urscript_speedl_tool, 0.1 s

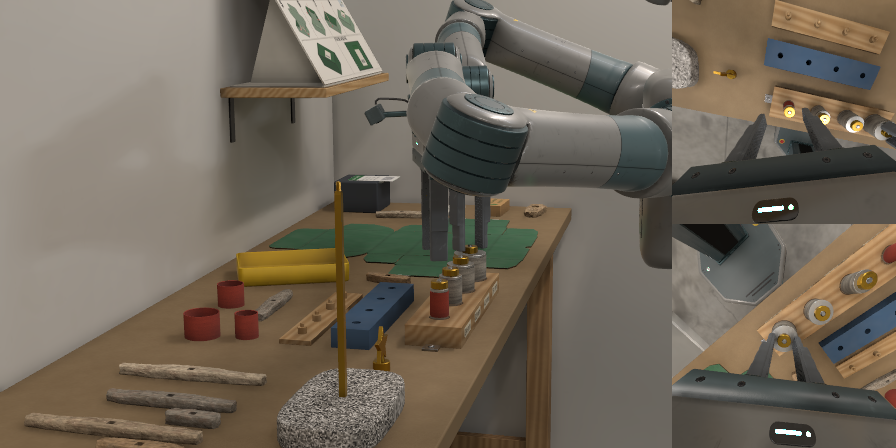R 216 395 1843, 0 100 0, -89 0 -45, 33. L 136 348 1595, 0 100 0, -6 0 100, 67. Base. Camera 1290, 0 19 98, 100 2 0

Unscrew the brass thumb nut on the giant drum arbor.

speedl(in_tool([0.000, 0.000, 0.000, 0.00, 0.00, 0.00]), a=5) # right
rq_move(189) # right
speedl(in_tool([0.000, 0.000, 0.000, 0.00, 0.00, 0.00]), a=5) # left
rq_move(121) # left
set_base([0.000, 0.000, 0.00])
